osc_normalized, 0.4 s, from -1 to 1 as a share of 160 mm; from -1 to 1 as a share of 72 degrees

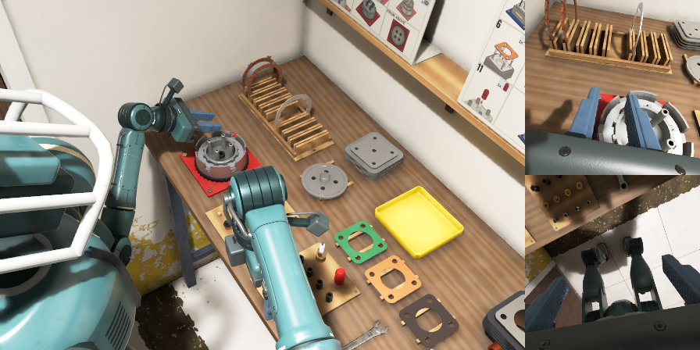R 349 -49 288, 0 0 -100, 0 -100 0, 110. L 412 511 101, 85 18 -50, 18 -98 -6, 30. Base. Camera 214 -482 1047, 21 63 -75, 95 -32 0

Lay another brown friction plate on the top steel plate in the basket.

[0.000, 0.000, 0.000, 0.000, 0.000, 0.000, -1.00, 0.248, 0.132, 0.107, 0.257, 0.132, -0.073, 0.45, 0.000, 0.000, 0.000]
